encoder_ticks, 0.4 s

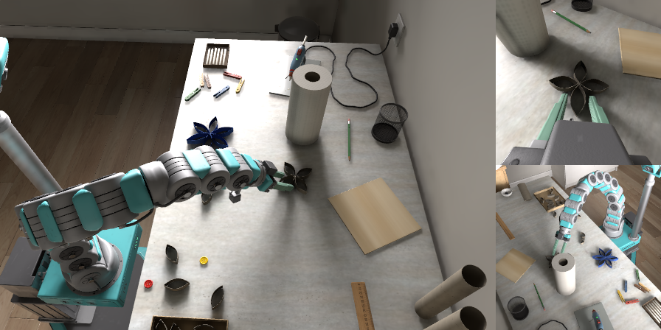R joints -32 1 20 23 -41 14 2, 644 180 42, 59 36 -72, 52 -85 0, 38. Torso joints 215. Camera 568 -392 895, -3 59 -81, 100 5 0
1686,2064,2277,2308,1577,2203,2068,38,215

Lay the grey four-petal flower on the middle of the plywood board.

1683,2064,2277,2306,1578,2204,2066,34,215
